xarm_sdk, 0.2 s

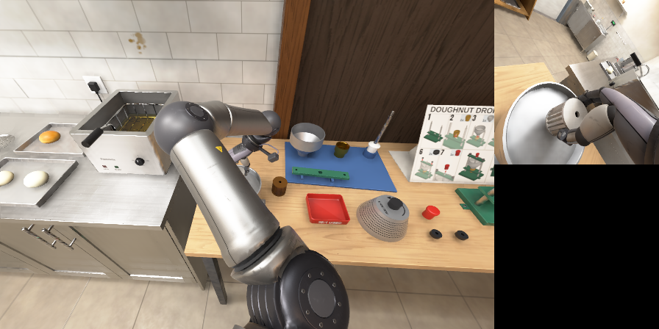R 343 -451 149, 0 1 -100, 77 63 0, 46, tips 12 10 105, 20 70 106, 5 69 105, -8 36 47. Base. Head -61 45. Camera 91 -73 647, 35 -62 -71, -87 -49 0
arm.set_servo_cartesian([343.4, -450.6, 149.0, 179.9, -0.3, 129.3])
arm.set_gripper_position(489)
arm.move_thumb(12.2, 10.3, 104.6)
arm.move_index(20.1, 69.8, 105.5)
arm.move_middle(4.9, 68.8, 105.3)
arm.move_ring(-8.2, 36.0, 46.8)
base.move(0.0, 0.0, 0.0)
head.move(-60.7, 44.9)

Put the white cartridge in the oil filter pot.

arm.set_servo_cartesian([343.0, -450.0, 131.1, 179.9, -0.2, 129.3])
arm.set_gripper_position(331)
arm.move_thumb(13.5, 25.6, 102.5)
arm.move_index(19.7, 61.6, 104.5)
arm.move_middle(4.9, 59.4, 103.4)
arm.move_ring(-8.2, 36.1, 46.7)
base.move(-0.2, 0.1, 0.0)
